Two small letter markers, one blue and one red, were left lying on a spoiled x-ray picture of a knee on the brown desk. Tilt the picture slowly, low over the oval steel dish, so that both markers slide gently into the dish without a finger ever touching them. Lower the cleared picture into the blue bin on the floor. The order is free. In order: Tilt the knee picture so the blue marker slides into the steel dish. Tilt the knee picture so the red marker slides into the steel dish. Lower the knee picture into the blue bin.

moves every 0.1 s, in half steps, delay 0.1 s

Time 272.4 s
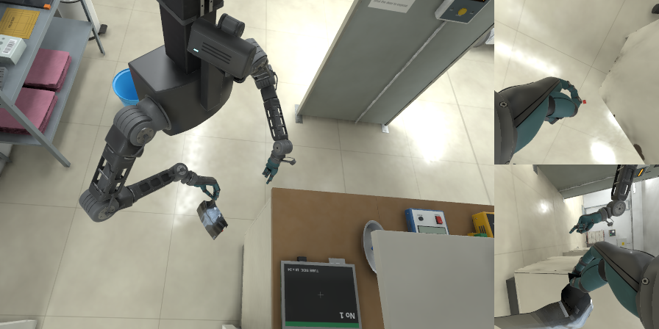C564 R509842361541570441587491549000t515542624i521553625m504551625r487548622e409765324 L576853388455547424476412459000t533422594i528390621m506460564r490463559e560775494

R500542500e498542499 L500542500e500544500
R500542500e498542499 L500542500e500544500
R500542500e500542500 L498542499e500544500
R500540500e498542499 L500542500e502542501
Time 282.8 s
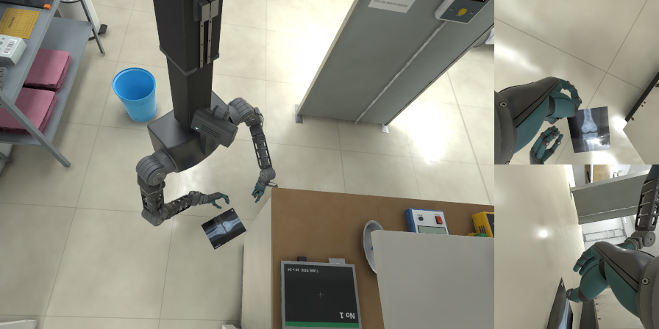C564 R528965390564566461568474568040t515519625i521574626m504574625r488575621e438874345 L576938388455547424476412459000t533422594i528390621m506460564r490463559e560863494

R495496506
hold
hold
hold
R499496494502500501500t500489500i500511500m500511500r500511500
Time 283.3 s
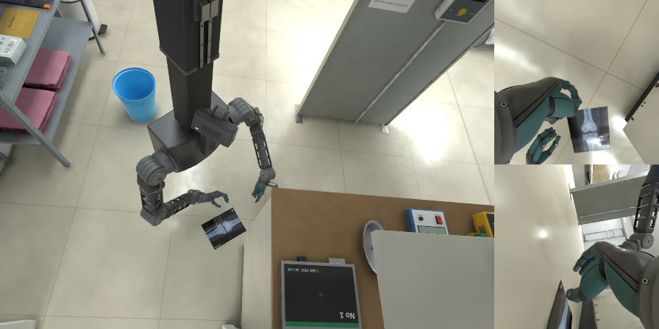C564 R527965391564566461568474568040t515519625i521574626m504574625r487575621e437874345 L576938388455547424476412459000t533422594i528390621m506460564r490463559e560863494

R500488487504500505500t500477500i500523500m500522500r500516501
R501478476507502510500t500474500i500523501m500522501r500521501e485486464
R501466466510502513500i500515500m500519499r500517500e478478453
R504456448514500518500t500491499i500507499r500512499
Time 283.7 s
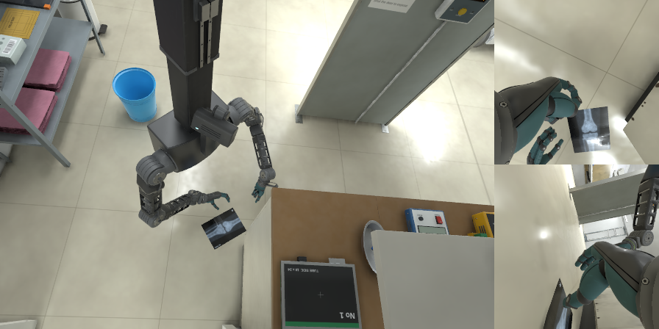C564 R527962388561571463570475567086t515496625i521598626m504596626r487593623e434871339 L576938388455547424476412459000t533422594i528390621m506460564r490463559e560863494

R508450436518500523500i500504499r500507499
R514450428522500524500 L498504496
R519456424524500525500 L495506494
R524470418526500525500 L491512488500502500500
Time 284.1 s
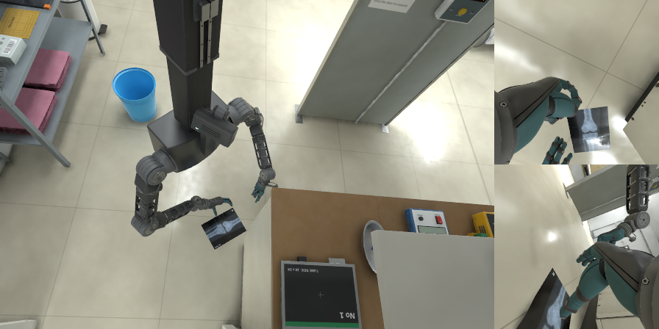C564 R528954377550582472573477564096t515491624i521603625m504603625r487603622e430865329 L576939388455547424476412460000t533422594i528390621m506460564r490463559e560863494

R523484415529500524500 L486516482499504502500
R517506413534500521500 L480522477499504502500
R511524416537500518500 L475528474499506502500
R496544429537500510500 L469532472497506500500
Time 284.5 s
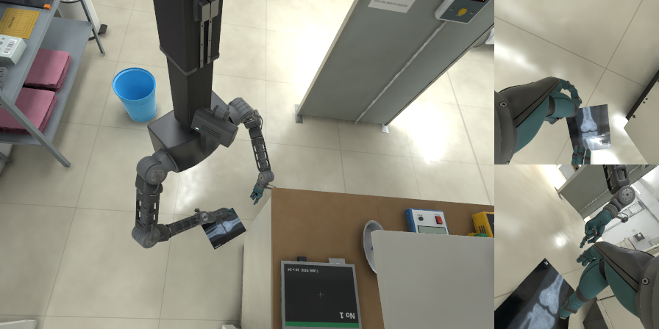C564 R532950360536593490577477560096t515491624i521603625m504603625r487603621e435855315 L574942385454546425476411460000t533422594i528390621m506460564r490463559e559865491

R485556444535502506500 L469534472497506500500
R476558462530502503500 L470532473499506502500
R479546474523502500500 L473532472499506502500
R485532484515502496500 L473532470499506502500
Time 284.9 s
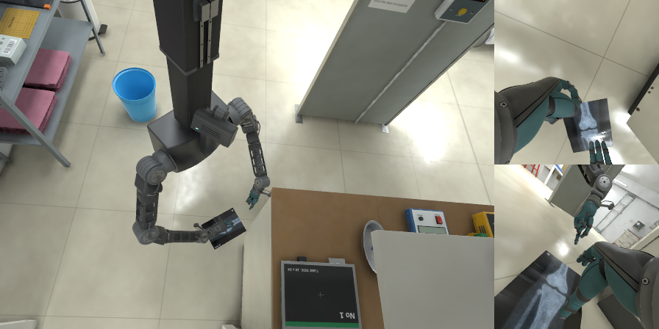C564 R529961349531594513579467552096t515491624i521603625m504603625r487603621e434861322 L567949379450545426475411463000t533422594i528390621m506460564r490463559e557869484

R490520490510502497500 L471532468497504500500
L471530468497504500500
R497502500 L473530472499506502500
L478526476
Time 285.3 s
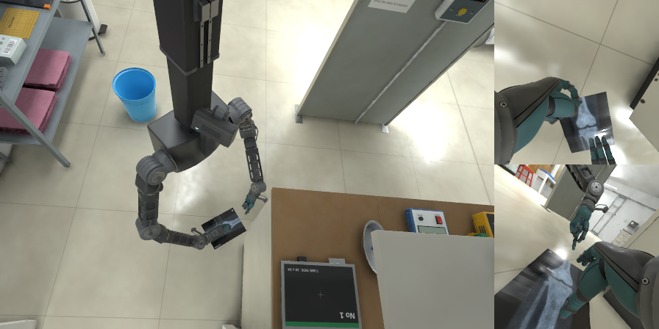C564 R527965346533592520579462548096t515491624i521603625m504603625r487603621e434864327 L561955373447543427474410465000t533422594i528390621m506460564r490463559e554872477

R500500500 L484520481500504500500
L490514487
L493510492
L494506498500500500500
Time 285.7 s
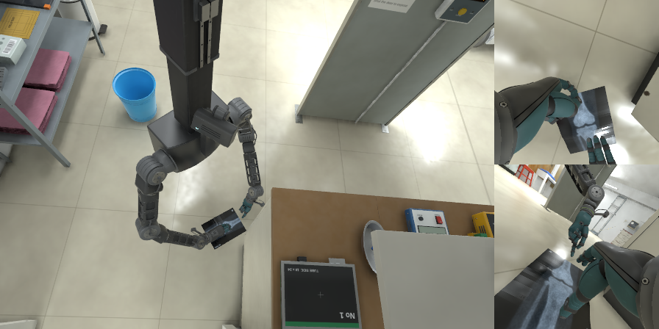C564 R527965346533592520579462549096t515491624i521603625m504603625r487603621e434864326 L557960368444543429474410466000t533422594i528390621m506460564r490463559e552874471

hold
hold
L503498500
hold
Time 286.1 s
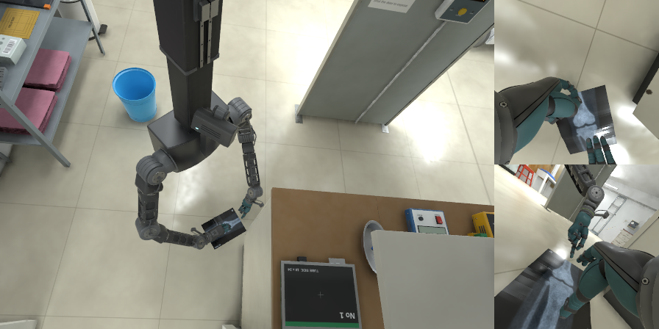C564 R527965347532592520579462549096t515491624i521603625m504603625r487603621e434864326 L557960368444543429474409466000t533422594i528390621m506460564r490463559e552874471

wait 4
R500502500
R499508502 L500502500
R499512504 L500504500
R499512504 L500504500
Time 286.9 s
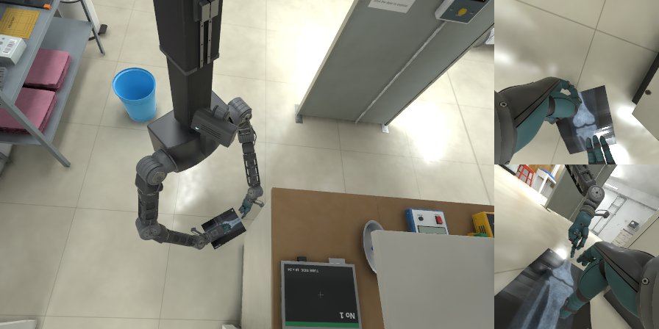C564 R527966347532592520579462549096t515491624i521603625m504603625r487603621e434865327 L557960368444543429474410466000t533422594i528390621m506460564r490463559e552874471

R499510504 L497504500
R499510502 L497504500
R498510503 L497506500
R499512504 L500506500
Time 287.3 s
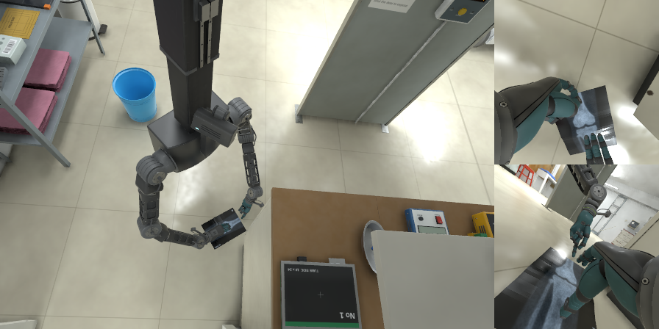C564 R526968348532592520579462549096t515491624i521603625m504603625r487603621e435866329 L557961368444543429474409466000t533422594i528390621m506460564r490463559e552874470

R499512504 L500506500
R500508503
R499506502
R497506500
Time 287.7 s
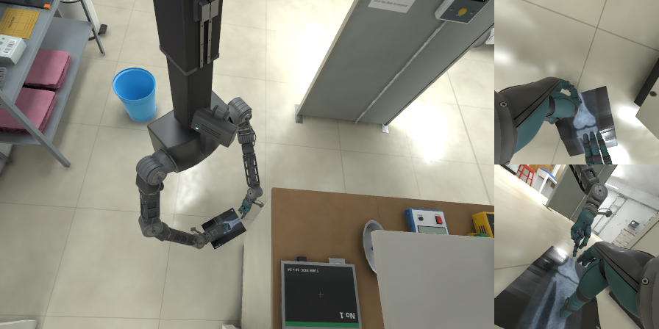C564 R526970348533592520579462549096t515491624i521603625m504603625r487603621e437867330 L557962368444542429474409466000t533422594i528390621m506460564r490463559e552875470

R500506500
R500506500
R500500500
hold
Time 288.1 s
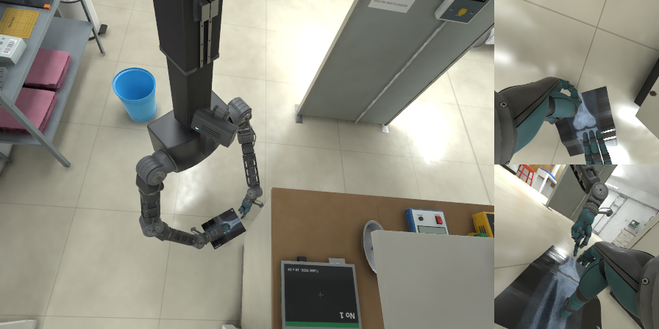C564 R526971348532593520579462549096t515491624i521603625m504603625r487603621e437867331 L557962368444543429474409466000t533422594i528390621m506460564r490463559e552874470

hold
hold
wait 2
R500502500 L500502500
L500506500
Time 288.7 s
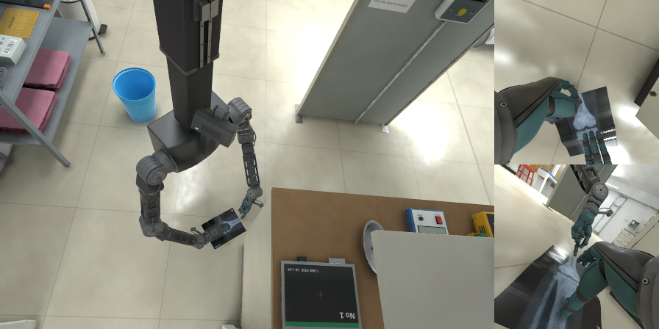C564 R526971348532593520579462549096t515491624i521603625m504603625r487603621e437867331 L557962368444543429474409466000t533422594i528390621m506460564r490463559e552875470

hold
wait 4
L499500502
hold
L499502502
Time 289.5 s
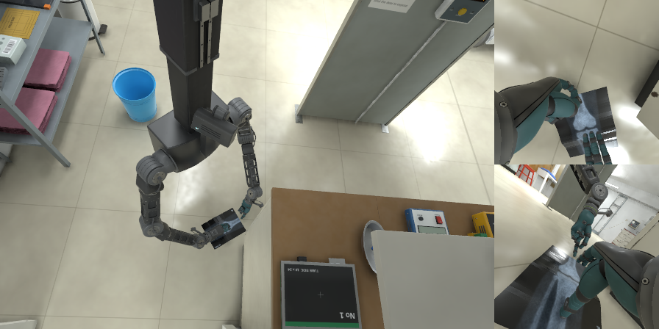C564 R526971348532593520579462549096t515491624i521603625m504603625r487603621e437867331 L557963368444543429474409466000t533422594i528390621m506460564r490463559e552875469

hold
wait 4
L500502500
hold
L497504498
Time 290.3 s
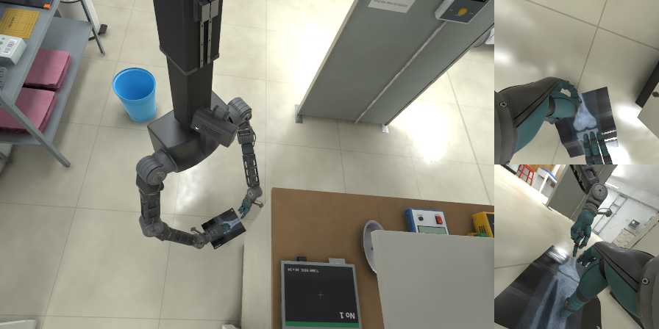C564 R526971348532593520579462549096t515491624i521603625m504603625r487603621e437867331 L556963368444543429474410466000t533422594i528390621m506460564r490463559e551875469

L495502496
L489502494
L482502491i501500500
L478504489
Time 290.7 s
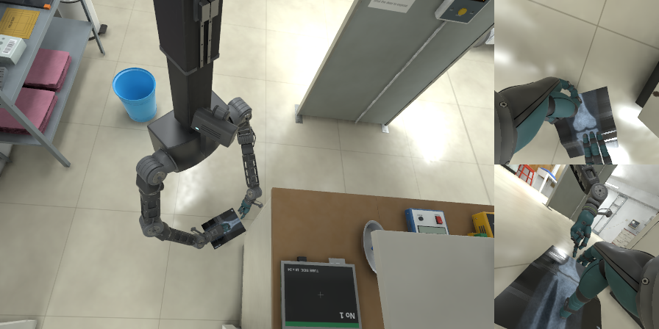C564 R526971348532593520579462549096t515491624i521603625m504603625r487603621e437867331 L556964368444543429474410466000t533422594i528391621m506460564r490463559e551875469

L478502486
L478502486i499500500
L478500486i499499500
L480500487
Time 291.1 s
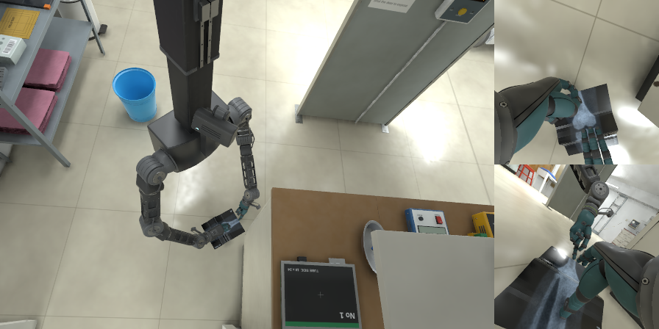C564 R526971348532593520579462549096t515490624i521603625m504603625r487603621e437867331 L552964366444543429473410466000t533422594i529392621m506460564r490463559e549876467

L480502487
L480502487i499498500
Rt499501500 L478502489
L477502488i500497499
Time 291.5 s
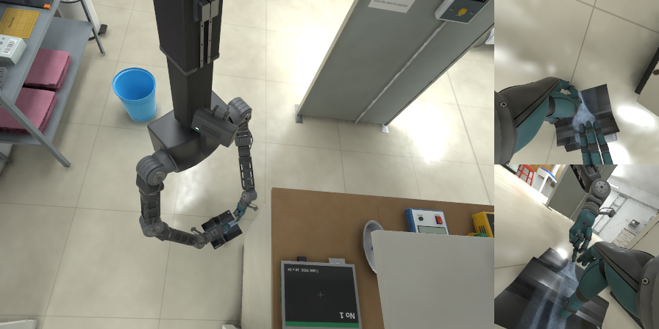C564 R526971348532593520579462549096t515490624i521603625m504603625r487603621e437867331 L548964363444543429474410466000t533422594i529392622m506460564r490463559e547876465

L477502488
L480502490i500497499
L485502494i499497499
Li499497499
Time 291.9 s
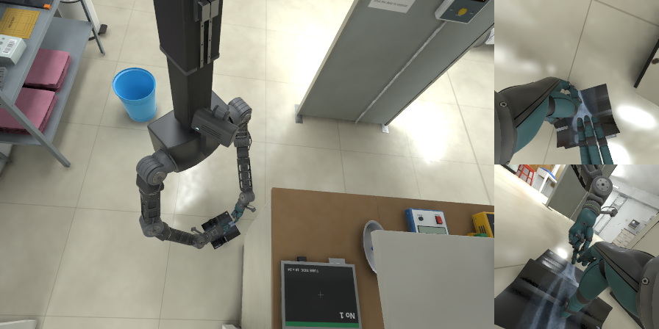C564 R526971348532593520579462549096t515491624i521603625m504603625r487603621e437867331 L545964361445543429473410466000t533422594i529391622m506460564r490463559e545877464

hold
Li499497499
Rt500502500
hold
R496502499502500497500
R494500498505500494500t500502500
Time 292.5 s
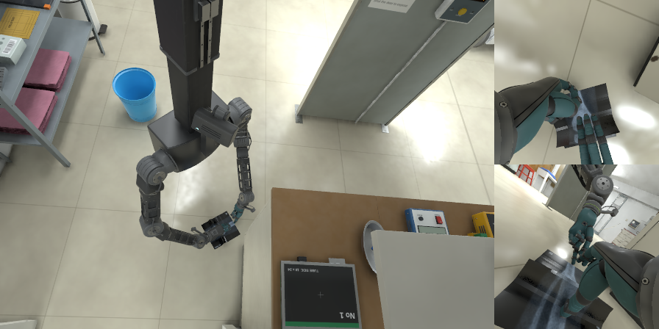C564 R526971348532593520579462549096t515492624i521603625m504603625r487603621e437867331 L545964361445543429473410466000t533422594i529390622m506460564r490463559e545877464

R492498497508498489500t500504500 L491504498
R492496497508498486500 L490504497
R492496497508500486500 L488504496i499497498
R492496497507500488500t501500500 L485504494
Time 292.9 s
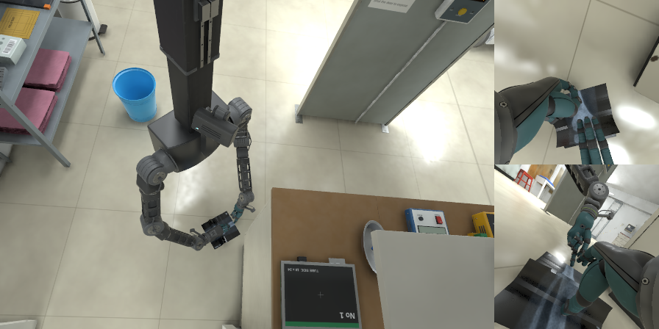C564 R526970348537590524576456548093t515495624i521603625m504603625r487603621e437868333 L545964361445544429473410466000t533422594i529390622m506460564r490463559e545877464

R492498497505500494500t500497501 L483504492
L485502494
Rt500495499 Li498499500
Rt500495498 L490504497
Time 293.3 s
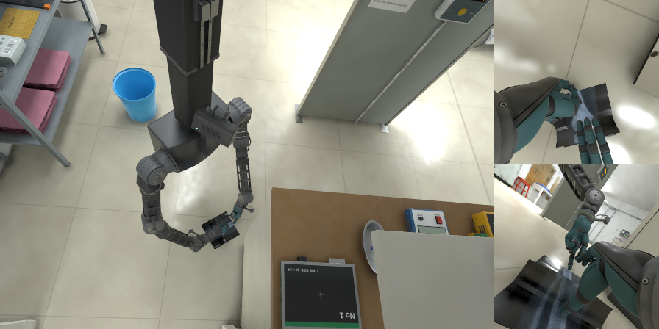C564 R526969348542587527574450546094t515495625i521603625m504603625r487603621e438869334 L543964360445544429473410466000t533422594i529389620m506460564r490463559e544877463

Rt500495498
Rt500494498
Li499498500
Rt500496498
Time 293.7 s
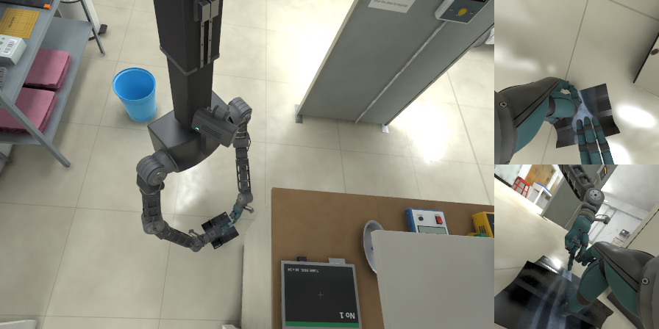C564 R526969348542587527574450546096t515493624i521603625m504603625r487603621e438869334 L543964359445543429473410466000t533422594i528390621m506460564r490463559e544877463

Rt500499500
Rt500502500 Li500498499
Rt501504501 Li500497499
hold
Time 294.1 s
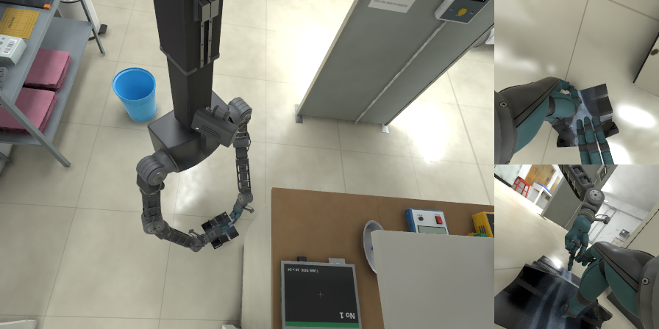C564 R526969348542587527574450546096t515492623i521603625m504603625r487603621e438869334 L543964359445543429473410466000t533422594i528390622m506460564r490463559e544877463

Li500498499
Rt500501501 Li500497498
hold
Li500497499
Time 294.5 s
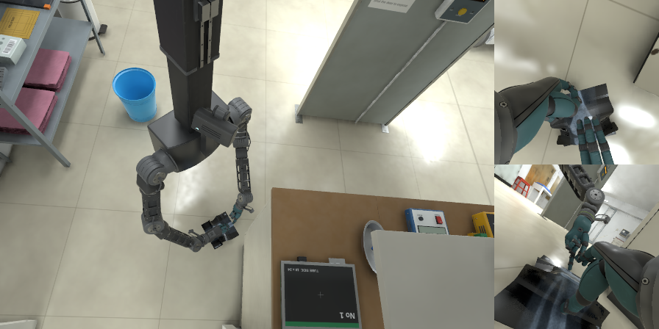C564 R525970348542587527574450546093t516496624i521603625m504603625r487603621e438869334 L543964359445543429473410466000t533422594i529390621m506460564r490463559e544877463

hold
Rt500499499
hold
hold
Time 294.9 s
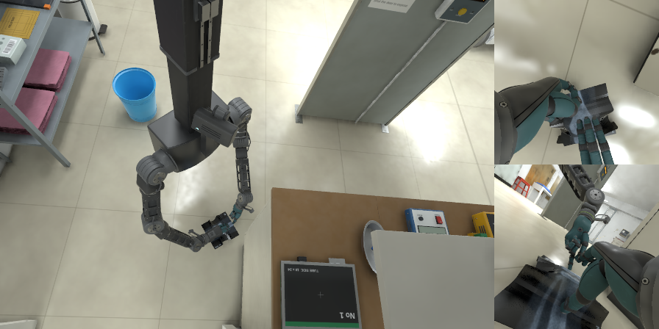C564 R525970348542587527574450546092t516496624i521603625m504603625r487603621e438869334 L543964360445543429473410466000t533422594i529390621m506460564r490463559e544877463

R498500499499500502500t499500500
R500502500496500505500
R502502501493500510500t499498500
R500504503493500512500t500496500
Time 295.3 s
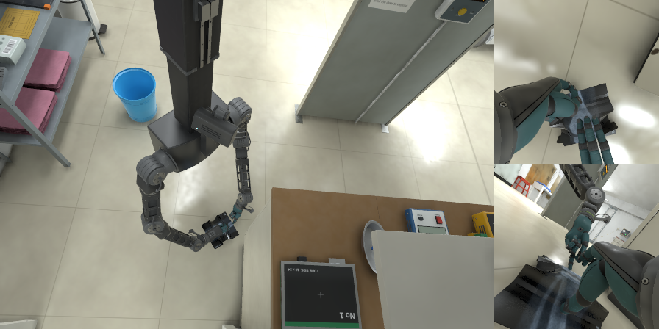C564 R526970348540588525575453547092t515496624i521603625m504603625r487603621e437869333 L542964360445543429473410466000t533422594i529390621m506460564r490463559e544877463

R500504503492500514500t500496500
R502506504491500516500t500497500
R502506501491500516500t500498500
R502506501491500516500
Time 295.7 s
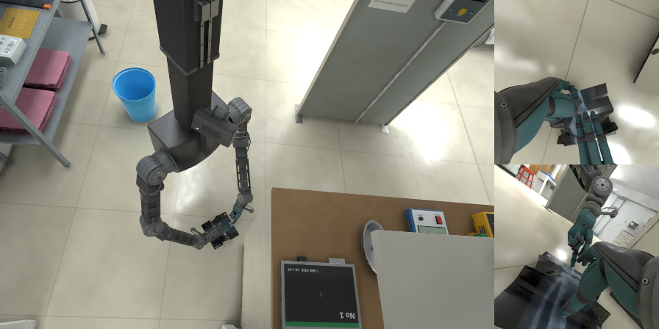C564 R526971349531593520579464549096t515491624i521603625m504603625r487603621e438867330 L542964360445543429473410466000t533422594i529390622m506460564r490463559e544877463

R502506501489498514500
R502506504489498514500 Li499497498
R500508503491500516500
R502508501491500516500
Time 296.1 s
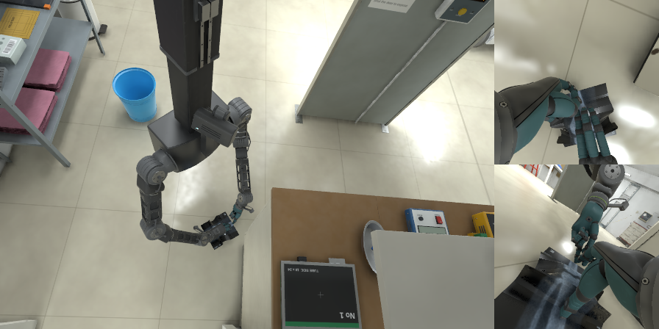C564 R527972349522597514582474552096t515491624i521603625m504603625r487603621e440864326 L542964360445543429473410466000t533422594i529390621m506460564r490463559e544877463

R503508502491500516500 L496502499i499498499
R502508504492500514500 Li499497499
R500508503492500514500
R499508502492500514500
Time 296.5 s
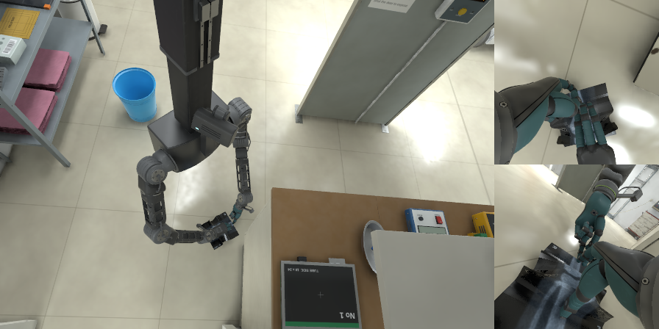C564 R527974349512599508584486553096t515491624i521603625m504603625r487603621e447861321 L542964359444543429473410466000t533422594i529389620m506460564r490463559e544877463

R500506500492500511500 Li499498500
R498504499493500510500
R497504498495500506500 Li499500500
Li499499500
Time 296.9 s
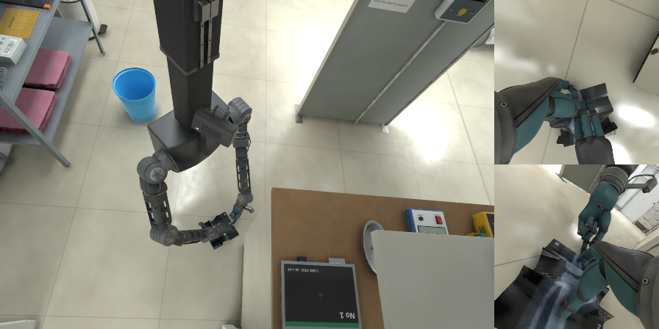C564 R527975349503600502585496553096t515491624i521603625m504603625r487603621e455856317 L542964359445543429473410466000t533422594i529390621m506460564r490463559e544877463

R496502499500500503500
hold
Li500499500
hold
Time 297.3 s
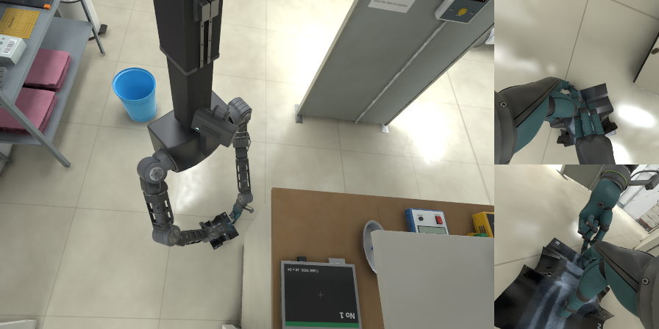C564 R527976349501600502585498553096t515491624i521603625m504603625r487603621e458855317 L542964359444543429473410466000t533422594i529390621m506460564r490463559e544877463

R497500500
Li500498499
R496500502
R494500501
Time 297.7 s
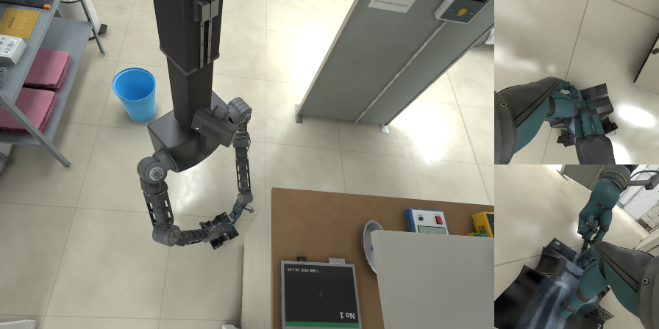C564 R527976349501600502585498553096t515491624i521603625m504603625r487603621e458855317 L542964359444543429473410466000t533422594i529391622m506460564r490463559e544877463

hold
hold
hold
Rt500508500i500492500m500491500r500491500 L496502499i499498499
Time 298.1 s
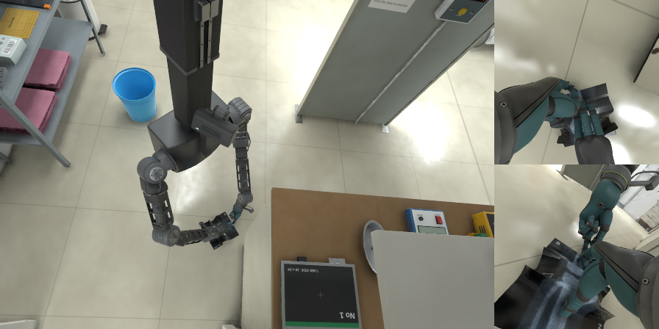C564 R527976349501600502585498553096t515491624i521603625m504603625r487603621e457855317 L542964359444543429473410466000t533422594i529390621m506460564r490463559e544877463

Rt500512500i500489500m500487500r500488500 L494502498
R497500498t500512500i500489500m500487500r500488500 L492502497
Rt500511500i500490500m500487501r500488500 L491502496
R494500498t500504500i500499500m500498500r500494500 L488502493
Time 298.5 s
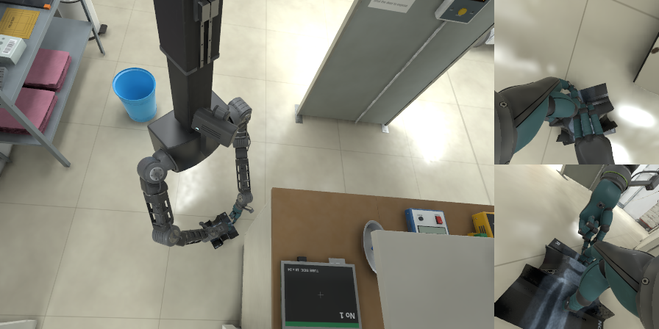C564 R527976349501600502585498553074t515503624i521591625m504590625r487591622e457855317 L542964359444543429473410466000t533422594i529390621m506460564r490463559e544877463

R494500498t500506500i500497500m500499500r500495500 L488502493
R494500498t500505500i500498500m501500500r500496500 L489502494e505500496
R497500498 L491502496e511498498
R497500498t500504500i500496500m500495500 L492502497e514498498
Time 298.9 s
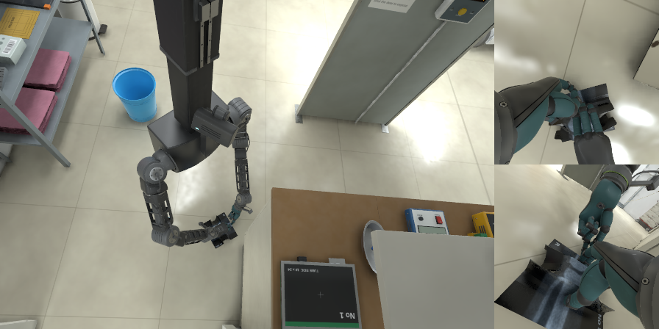C564 R526976349501600502585498553063t515509624i521587626m504587625r487584622e457855316 L540964358444543429473410466000t533422594i528390621m506460564r490463559e544877462

R497500498i500496500m500495500 L491502496e512498497
Ri500496500 L491502496
R494500498t500502500i500499500m500499500 L491502496i500499500
Rt500505500i500499500m500499500 L492502497
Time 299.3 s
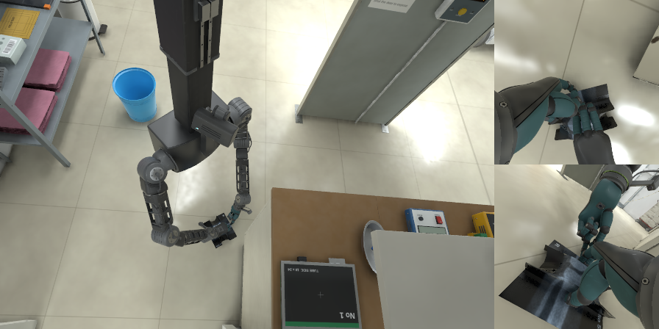C564 R526976349501600502585498553056t515512624i521583626m504582625r487582622e456855316 L539964357444543429473410466000t533422594i528390621m506460564r490463559e546877462

Rt500502500 L492502497
Rt500503500i500497500m500498500
hold
Rt500501500
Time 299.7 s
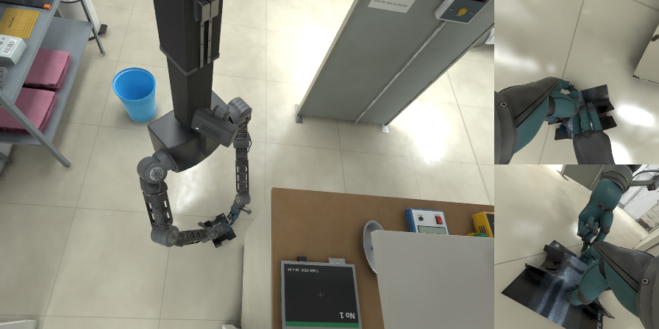C564 R526976349501600502585498553052t515515624i521582626m504582625r487582622e456855316 L539964357445543429473410466000t533422594i529390621m506460564r490463559e546877462

Rt500499500
hold
hold
Rt500499500
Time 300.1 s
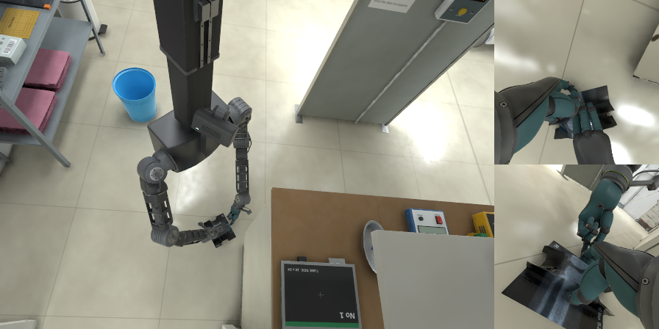C564 R526976349501600502585498553051t515515624i521580626m504581625r487582622e456855316 L539964357445543429473410466000t533422594i529390621m506460564r490463559e546877462

Ri500501500m500501500
R498500496t500499500
hold
hold
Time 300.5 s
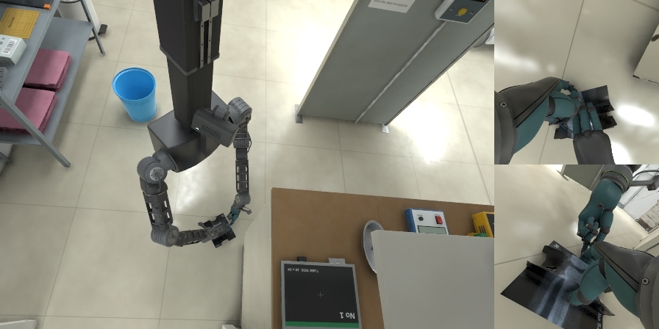C564 R526976348501600502585498553052t515514624i521581626m504581625r487582622e456855316 L539964357445543429473410466000t533422594i529390621m506460564r490463559e546877462

hold
R497500500497498500500t500503500i500498500m500497500r500492500 L502498504
R497500500496496499500t500504500i500497500 L512494511
R500500500494494498500t500510500i500490500m500490500r500491500 L532488524
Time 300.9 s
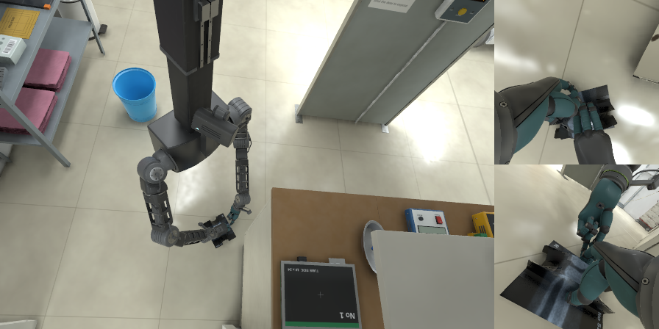C564 R525976348501600500584499554051t515515624i521580626m504580625r487578622e457855316 L539963358444543429474410466000t533422594i529389621m506460564r490463559e546877463

Rt500511500i500488500m500488500r500489500 L548480536i500501500
R503500502497498498500t500511500i500488500m500488500r500495500 L556476545
Rt500502499i500499499m500501499r500497500 L554474548499500502500
Rm500504499 L552472547
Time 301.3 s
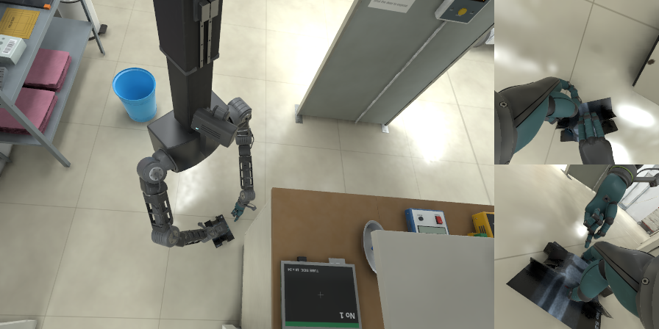C564 R526976348503600498583499556035t515521625i521571626m504570626r487569622e457855316 L547960364444543429474410466000t533422594i529390621m506460564r490463559e550875469

L548472546e534480548
Rt500506499i500496500m500498500 L551472546
L552472547
L548474543
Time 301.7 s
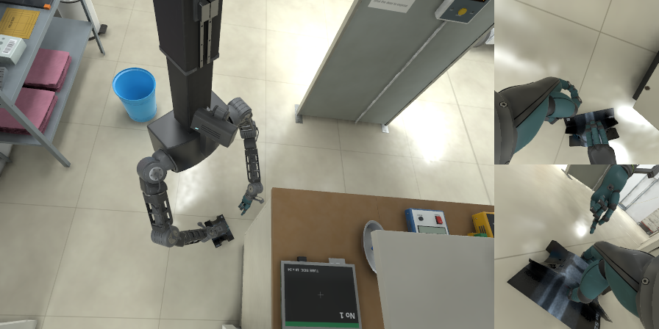C564 R525976348503600498583499556036t515521624i521572625m504572625r487570622e457855316 L559953374444542429474409467000t533422594i529390621m506460564r490463559e558870481

Rt500504500 L538478539
Ri500497499 L525484526
L516490515
R498500499 L506496505499500502500
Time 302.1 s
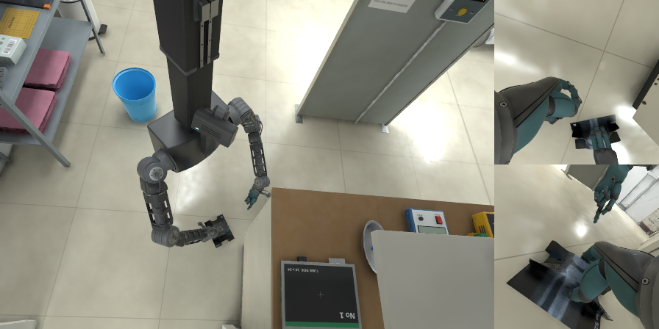C564 R526976348503600498583499556036t515521624i521571626m504571625r487570622e457855316 L566949381444542429474409467000t533422594i529390621m506460564r490463559e560867485

hold
hold
hold
hold
hold
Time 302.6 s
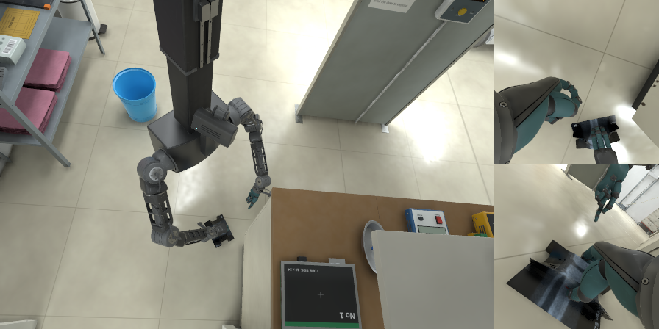C564 R525976348503600498583499556036t515521625i521571625m504571625r487570622e457855316 L567949382444541428475409467000t533422594i529390621m506460564r490463559e561867486

R502500501
R503500502
hold
hold
hold
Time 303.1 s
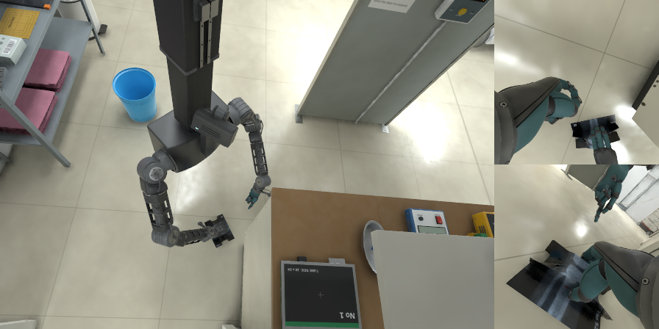C564 R526976348503600498583499556036t515521625i521571625m504571625r487570622e457855316 L567949382444541428475409467000t533422594i529390621m506460564r490463559e561867486

hold
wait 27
R500502500503498500500t499507499
R500502500503496500500t499509499i500496500m500498500
R498502499503494500500
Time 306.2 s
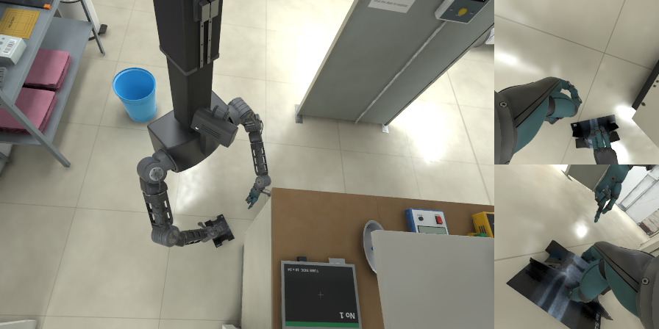C564 R526976348503600499583498556036t515521625i521571625m504571625r487570622e457855316 L567949382444541428475409467000t533422594i529390621m506460564r490463559e561867486

R501504498502494497500r500498499
Ri500495499
Rt500508498
hold
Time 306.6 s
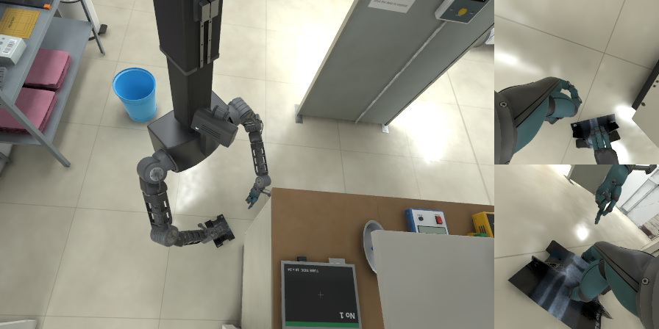C564 R526976348504600500581497559035t515522625i521572626m504571626r487570621e456856317 L567949382444541428475409467000t533422594i529390621m506460564r490463559e561867486

hold
hold
hold
hold
